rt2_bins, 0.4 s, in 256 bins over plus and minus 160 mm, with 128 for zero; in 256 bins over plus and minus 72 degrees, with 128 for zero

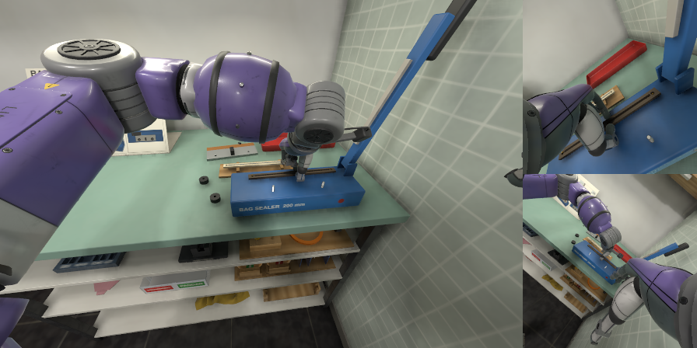R 338 -152 261, 0 0 -100, 80 60 -1, 96, tips 15 -12 123, 21 106 124, 4 106 125, -13 107 122. L 586 84 55, 0 0 -100, -88 -47 0, 4, tips 18 -33 106, 18 -60 107, 6 -44 63, -10 -42 56. Base. Head 22 37. Camera 214 32 337, 74 30 -61, 37 -93 0

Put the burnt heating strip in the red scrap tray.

0 128 128 128 128 128 128 0 128 128 128 128 128 128 128 128 128 128 128 128 128 128 148 128 128 128 255 128 128 128 128 128 128 128 128 128 128 128 128 128 128 128 128 128
